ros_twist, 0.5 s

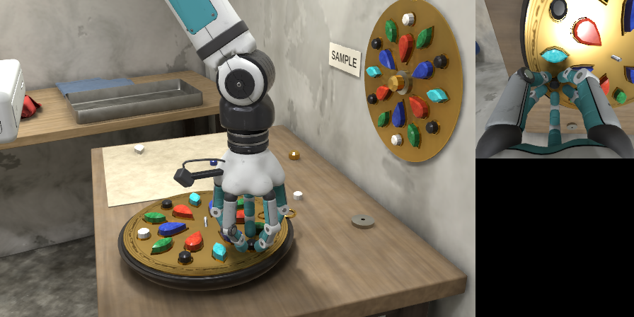R 487 -288 64, 0 0 -100, 82 57 0, 28, tips 0 -22 147, 21 -7 147, 13 18 147, -13 18 147, -21 -7 147. Base. Camera 258 -916 470, 30 88 -38, 94 -33 -3

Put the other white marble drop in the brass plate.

twist: {linear: {x: 0.095, y: 0.107, z: 0.050}, angular: {x: 0.00, y: 0.00, z: -0.03}}
gripper: {position: 0.029}
thumb: {thumb_x: 0.000, thumb_y: 0.000, thumb_z: 0.000}
index: {index_x: 0.000, index_y: 0.000, index_z: 0.000}
middle: {middle_x: 0.000, middle_y: 0.000, middle_z: 0.000}
ring: {ring_x: 0.000, ring_y: 0.000, ring_z: 0.000}
little: {little_x: 0.000, little_y: 0.000, little_z: 0.000}
cmd_vel: {linear: {x: 0.000, y: 0.000}, angular: {z: 0.000}}
